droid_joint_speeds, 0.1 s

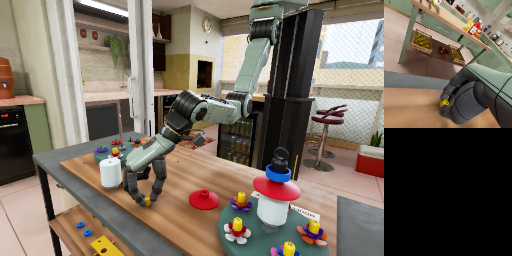R joints -37 34 67 -23 -72 38, 686 378 38, 0 0 -100, 100 -1 0, 9, tips 20 40 149, 31 68 150, 8 67 150, -13 49 79. Torso joints 715. Base. Camera 725 826 345, -33 -91 -26, -94 33 3

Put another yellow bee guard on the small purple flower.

[0.17, -0.29, 0.75, 0.21, -0.32, -0.47, 1.00, 0.001, -0.011, -0.001, 0.000, 0.000, 0.000, 0.000, 0.000, 0.000, 0.000, 0.000, 0.000, -0.001, 0.000, 0.000, 0.00]
